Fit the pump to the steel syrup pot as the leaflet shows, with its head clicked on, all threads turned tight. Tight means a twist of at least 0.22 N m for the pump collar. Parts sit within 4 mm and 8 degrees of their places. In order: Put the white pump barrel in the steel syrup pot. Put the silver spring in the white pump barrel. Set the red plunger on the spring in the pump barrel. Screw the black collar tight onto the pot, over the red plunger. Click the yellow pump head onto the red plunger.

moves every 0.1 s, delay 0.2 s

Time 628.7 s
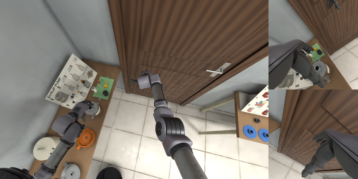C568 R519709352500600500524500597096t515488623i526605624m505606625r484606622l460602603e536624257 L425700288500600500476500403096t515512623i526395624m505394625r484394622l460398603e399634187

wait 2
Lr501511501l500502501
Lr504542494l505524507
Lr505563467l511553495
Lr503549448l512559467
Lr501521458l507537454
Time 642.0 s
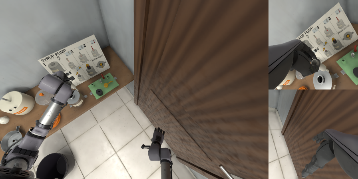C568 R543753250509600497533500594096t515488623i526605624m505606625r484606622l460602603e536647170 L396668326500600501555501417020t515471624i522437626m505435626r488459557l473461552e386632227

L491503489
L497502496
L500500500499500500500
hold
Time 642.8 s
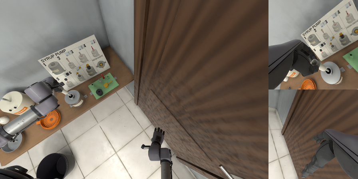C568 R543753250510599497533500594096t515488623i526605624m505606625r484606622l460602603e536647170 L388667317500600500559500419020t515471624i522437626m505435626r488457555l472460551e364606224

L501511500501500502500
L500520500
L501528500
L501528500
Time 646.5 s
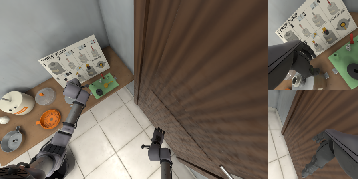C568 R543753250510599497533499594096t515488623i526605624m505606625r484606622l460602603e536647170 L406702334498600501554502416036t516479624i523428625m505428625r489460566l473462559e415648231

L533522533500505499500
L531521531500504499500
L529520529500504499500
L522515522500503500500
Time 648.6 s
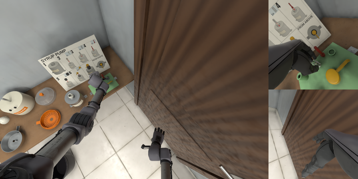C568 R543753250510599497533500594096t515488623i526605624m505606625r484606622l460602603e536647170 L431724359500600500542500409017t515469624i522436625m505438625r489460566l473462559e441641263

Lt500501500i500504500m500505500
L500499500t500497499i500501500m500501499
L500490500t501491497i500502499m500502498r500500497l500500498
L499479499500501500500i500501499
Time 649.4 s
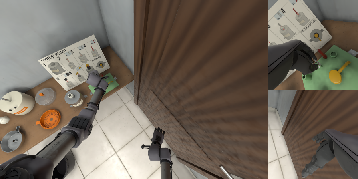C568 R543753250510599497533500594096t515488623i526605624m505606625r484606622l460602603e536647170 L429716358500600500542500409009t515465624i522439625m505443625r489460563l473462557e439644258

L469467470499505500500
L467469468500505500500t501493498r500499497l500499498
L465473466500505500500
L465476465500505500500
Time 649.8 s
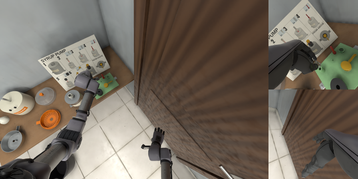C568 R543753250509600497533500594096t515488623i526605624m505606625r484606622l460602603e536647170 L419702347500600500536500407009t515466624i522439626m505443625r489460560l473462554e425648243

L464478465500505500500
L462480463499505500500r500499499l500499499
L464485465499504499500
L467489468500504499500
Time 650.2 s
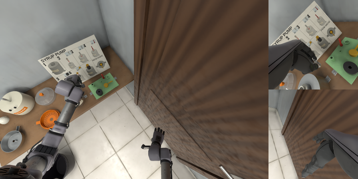C568 R543753250509600497533500594096t515488623i526605624m505606625r484606622l460602603e536647170 L404692333499600501529501404009t515466624i522439626m505443625r488459558l473461553e402642227

L474496474500503499500
L481501481
L490502491
L496501497
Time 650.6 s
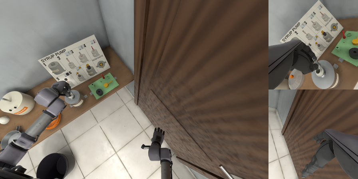C568 R543753250509600497533500594096t515488623i526605624m505606625r484606622l460602603e536647170 L391687319500600500524500403009t515466624i522439626m505443625r488458557l472460552e376623217

hold
hold
L500501500500501499500
L499501500501501497500
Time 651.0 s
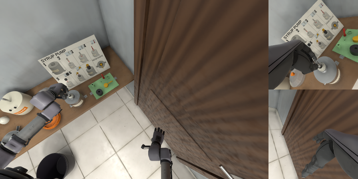C568 R543753250510599497533500594096t515488623i526605624m505606625r484606622l460602603e536647170 L388687317500600500524500403009t515466624i522439626m505443625r488458557l472460552e372618216

L498501500501500497500
L498502499501500497500
L499506500
L499509500
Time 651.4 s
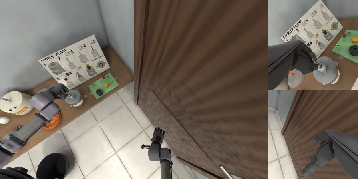C568 R543753250510600497533500594096t515488623i526605624m505606625r484606622l460602603e536647170 L388688317504600501523500403009t515466624i522439626m505443625r488458557l472460552e371616216

L500511500
L500511500
L500512500
L500511500
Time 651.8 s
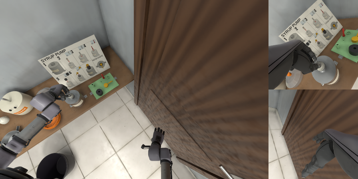C568 R543753250510599497533500594096t515488623i526605624m505606625r484606622l460602603e536647170 L388692317505600502523500403009t515466624i522439626m505443625r488458557l472460552e373619215

L501508500
hold
hold
hold
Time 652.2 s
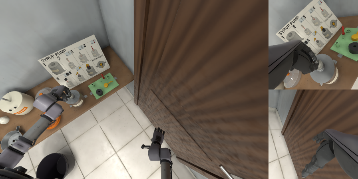C568 R543753250510599497533500594096t515488623i526605624m505606625r484606622l460602603e536647170 L388696317505600501523500403009t515466624i522439626m505443625r488458557l472460552e377623215

L500499500500499500500t500497499i500502499m500502499
L500500500500498500500t500501500i500501500m500501500
L500500500i500499500m500499500
hold
Lt500501500i500498500m500498500
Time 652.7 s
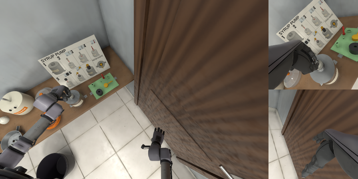C568 R543753250510599497533500594096t515488623i526605624m505606625r484606622l460602603e536647170 L388695317505600502524500403011t515467625i522439625m505443625r488458557l472460552e377624214

Lm500498500
Lt500505500i500495500m500495500
L500499500t500506500i501494500m500492500r500501504l500501503
L500492500i500496500r500502506l500501505
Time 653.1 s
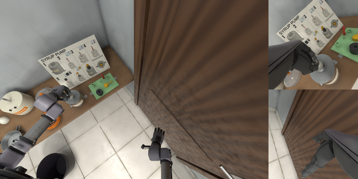C568 R543753250510599497533500594096t515488623i526605624m505606625r484606622l460602603e536647170 L388695317505600502525500403014t515468625i522437626m505441626r488458557l472460552e377624214

L501485501i500499500r500502506
L506486508r500501505l500501504
L514493515
L524502524500500500500r500500502l500501502
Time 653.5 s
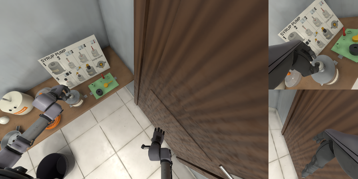C568 R543753250510599497533500594096t515488623i526605624m505606625r484606622l460602603e536647170 L388692317505600502525500403026t515474625i522432626m505433626r489460562l473461556e375621215

L530507531500500501500
L534511536
L535514538499500501500
L534515536499500502500
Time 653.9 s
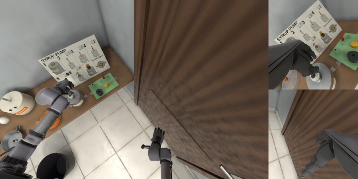C568 R543753250510599497533500594096t515488623i526605624m505606625r484606622l460602603e536647170 L396692326505600502525500403026t515474625i522432626m505433626r489460566l473463559e387633221

L534516536
L535517536
L534517536500500501500
L534518537500501502500
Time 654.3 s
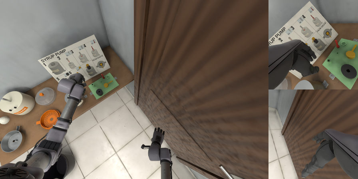C568 R543753250510599497533500594096t515488623i526605624m505606625r484606622l460602603e536647170 L411698341503600500524500403026t515474625i522432626m505433626r489460566l473463559e411645236

L534518536
L530517533
L528516531500499501500
L522512524
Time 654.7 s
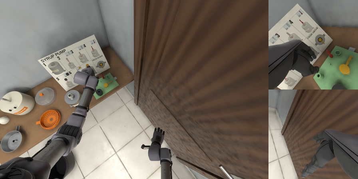C568 R543753250510599497533499594096t515488623i526605624m505606625r484606622l460602603e536647170 L425705357501600500523500403026t515474625i522432626m505433626r489460566l473463559e430645252

L517508517500500501500
L508505508
hold
hold
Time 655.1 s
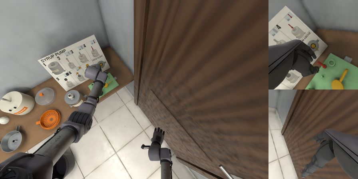C568 R543753250510599497533499594096t515488623i526605624m505606625r484606622l460602603e536647170 L435711367500600499524499403026t515474625i522432626m505433626r489460566l473463559e441639266

hold
hold
hold
L500507500t500496500i500504500m500504500
L500513501t500494500i499506500m500506500
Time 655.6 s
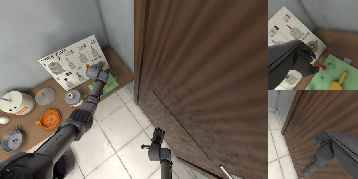C568 R543753250510599497533500594096t515488623i526605624m505606625r484606622l460602603e536647170 L436711368500600500523500403026t515474625i522432626m505433626r489460566l473463559e441639267

L500516501i499506500
L500514500t500495500i499506500m500506500
L500509499t500495500i499506500m500506500
Lt500495500i499507500m500506500
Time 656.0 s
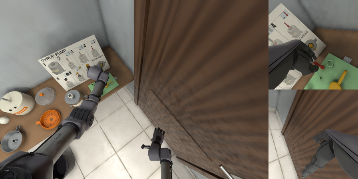C568 R543753250510599497533500594096t515488623i526605624m505606625r484606622l460602603e536647170 L436715368500600500523500403016t515469625i522438626m505438626r489460566l473463559e442637269

Lt500495500i499507500m500506500
Lm500506500
Lt501495498i500504498m500501498
L499499500t501492497i500504498m500501498r500500497l500500498
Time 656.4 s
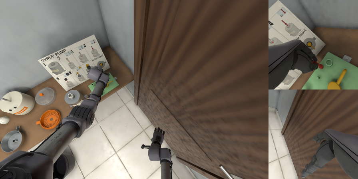C568 R543753250510599497533500594096t515488623i526605624m505606625r484606622l460602603e536647170 L436718368500600500523500403005t515464625i521444627m505445626r489460566l473463559e443636270

L499492499t501493498i500503498m500500499
L497483498t501495499r500500497l500500497
L491477491r500500497
L484473483r500499498l500499498
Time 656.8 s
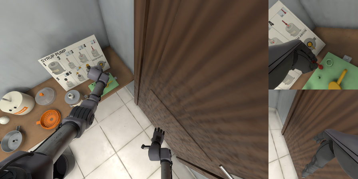C568 R543753250510599497533500594096t515488623i526605624m505606625r484606622l460602603e536647170 L435716368500600500523500403003t514463624i521444626m505446625r489460563l473463558e442637269

L478471475
L473469471t501494498i500505498m500501499r500499498l500499498
L470468468t501492498i499507498m500503499
L469469467r500499498l500499498
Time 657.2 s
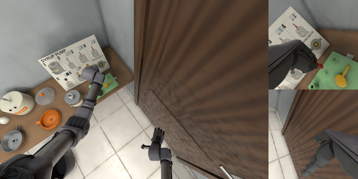C568 R543753250510600497533500594096t515488623i526605624m505606625r484606622l460602603e536647170 L430706362500600500524500403003t515463625i521444626m505446625r489459561l473462555e435643258

L468470466r500499498
L468472466
L466474465t502492497m500502499l500500499
L466476465
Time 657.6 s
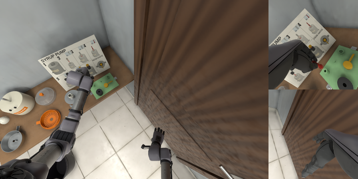C568 R543753250509600497533500594096t515488623i526605624m505606625r484606622l460602603e536647170 L417693348500600500524500403002t514463625i521445626m505447625r488458558l472461553e419646243

L465478464
L464480463500500500500
L465487463
L469493467
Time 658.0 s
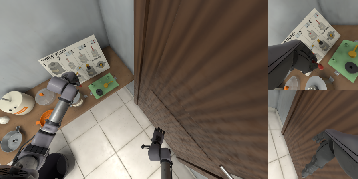C568 R543753250509600497533500594096t515488623i526605624m505606625r484606622l460602603e536647170 L403682333500600500524500403002t515463624i521445626m505447625r488458557l472461552e394638228

L478502475
L485507483t501494499i500505498m500501500
L493507491r500500501l500500501
hold
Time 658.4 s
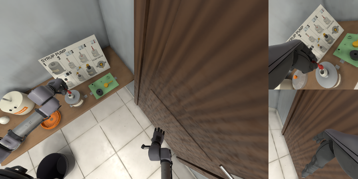C568 R543753250509600497533500594096t515488623i526605624m505606625r484606622l460602603e536647170 L390679319499600500524500403002t515463624i521445626m505447625r488458557l472461552e368613220

L499500500t501494498m500500499r500501502
hold
hold
L499504500
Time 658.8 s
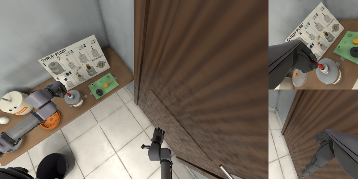C568 R543753250510599497533500594096t515488623i526605624m505606625r484606622l460602603e536647170 L388681317500600500524500403003t515463625i521445626m505447625r488458559l472461553e366609219

L498508500
L499511500
L500511500
L500513500
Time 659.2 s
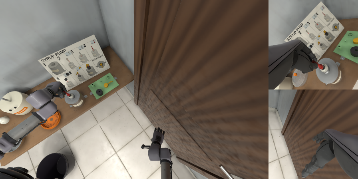C568 R543753250510599497533500594096t515488623i526605624m505606625r484606622l460602603e536647170 L388682317500600500524500403003t515463624i521445626m505446625r488459560l472461553e367611218

L500515500
L500514500
L500510500
L500505500
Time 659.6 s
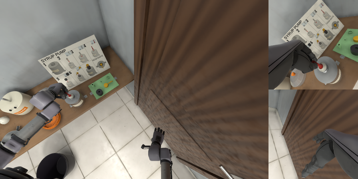C568 R543753250510599497533500594096t515488623i526605624m505606625r484606622l460602603e536647170 L388688317500600500524500403003t515463624i521445626m505446625r488459560l472461553e373619216

hold
hold
hold
hold
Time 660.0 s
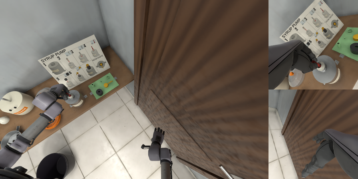C568 R543753250510599497533500594096t515488623i526605624m505606625r484606622l460602603e536647170 L388691317500600500524500403003t515463624i521445626m505446625r488459560l472461553e375622215

Lt501496499i500505499m500501500l500500501
L500500500500499500500t500499500i500502500
Lt500501500i500500499m500499500l500500499
Li500499500l500500499
Lm500498500
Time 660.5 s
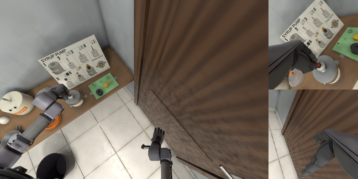C568 R543753250510599497533500594096t515488623i526605624m505606625r484606622l460602603e536647170 L388691317500600500524500403004t514464625i521444626m505446625r488459560l473461554e375622215

Lt500501500i500499500m500498500
Lt500503500i500497499m500497500
L499499500t500506500i501492499m500493500r500501502l500501502
L499491500t501509500i501490500m500490500r500501504l500501504
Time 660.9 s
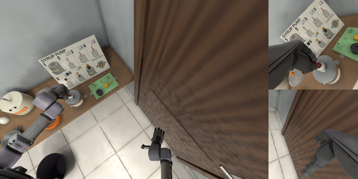C568 R543753250510599497533500594096t515488623i526605624m505606625r484606622l460602603e536647170 L388691317500600500525500403007t514465625i521443626m505444625r488459560l472461553e376622215

L501484501t501510500i501489500m500489500r500501505l500501505
L507487503t500511500i501490500m500489500l500501504
L514495505t500511500i501490500m500489501r500500502
L525507509t500511500i501490500m500489500r500500501
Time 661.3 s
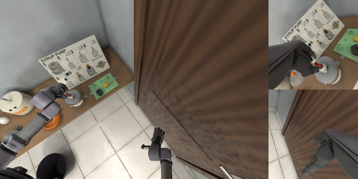C568 R543753250509600497533500594096t515488623i526605624m505606625r484606622l460602603e536647170 L388686317499600500525500403029t515475625i522431626m505432625r489460564l473462557e373618216

L531516512t500511500i501489500m500489500r500500501l500500501
L537524514t500510500i501490500m500490500
L538528514t500506500
L539531515
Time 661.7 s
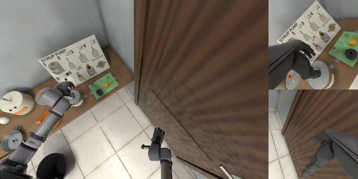C568 R543753250510599497533500594096t515488623i526605624m505606625r484606622l460602603e535647170 L398690321500600500525500403056t515489625i524418626m505418625r489460566l473463559e384631217

L538531514
L537532514500501500500
L536532513
L532532512
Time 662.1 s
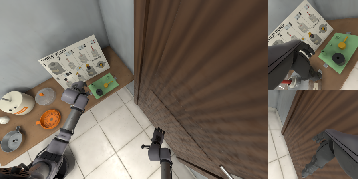C568 R543753250510599497533500594096t515488623i526605624m505606625r484606622l460602603e536647170 L415703327500600500524500403065t515493625i524413626m505414625r489460566l473463559e410646222

L529530511
L522524508
L515517506
L507510503
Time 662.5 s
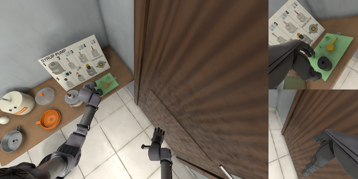C568 R543753250510599497533500594096t515488623i526605624m505606625r484606622l460602603e536647170 L428716332500600499523499403065t515493625i524413626m505414625r489460566l473463559e428651229

L503504501
hold
hold
hold
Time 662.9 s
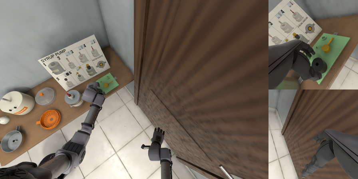C568 R543753250510599497533500594096t515488623i526605624m505606625r484606622l460602603e536647170 L431719334500600500524500403065t515493625i524413626m505414625r489460566l473463559e433651231

hold
L499499500
hold
L499500500
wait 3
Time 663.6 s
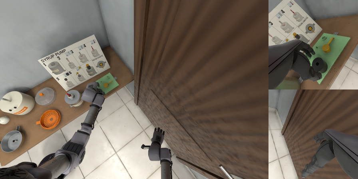C568 R543753250510599497533500594096t515488623i526605624m505606625r484606622l460602603e536647170 L431719333500600500524500403065t515493625i524413626m505414625r489460566l473463559e432651231

L500505501t500497500i500503500m500504500
L500510501t500496500i500504500m500505500
L501512500t500496500i500504500m500505500
L501511500t500496500i500504500m500505500
L500511500t500496500i500505500m500505500
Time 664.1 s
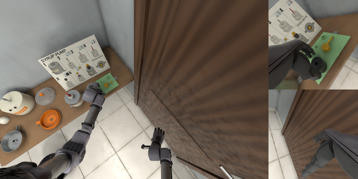C568 R543753250510599497533500594096t515488623i526605624m505606625r484606622l460602603e536647170 L431722334500600500524500403058t515490625i524416626m505418625r489460566l473463559e433651232

L500510500t500496500i500505500m500505500
L500506500t500496500i500505500m500505500
Lt500496500i499505500m500505500
Lt500501500i499505500m500501500
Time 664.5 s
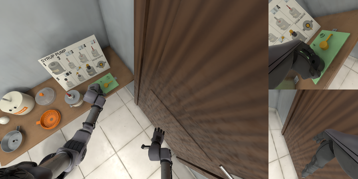C568 R543753250510599497533500594096t515488623i526605624m505606625r484606622l460602603e536647170 L431726334500600500524500403048t515486625i523422626m505424625r489460566l473463559e434651233

L499499500t500499500i500501500m500501500
L496488498500496500500t501487498i500505499m500505498r500500499l500500499
L492475497500492500500t502475495i499509498m500511496r500500497l500500497
L485463495500486500500t502470493i499514497m500514496
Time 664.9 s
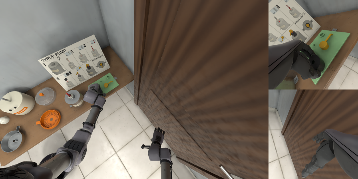C568 R543753250510599497533500594096t515488623i526605624m505606625r484606622l460602603e536647170 L431726334500600500524500403046t515486625i523425626m505426626r489460566l473463559e434651234

L479456492500481500500m500514496r500500497l500500497
L472452490500477500500t502471493i499516497m500515496r500500497l500500498
L468454488500475500500t503471493l500500498
L465454487500474500500r500500497l500500498
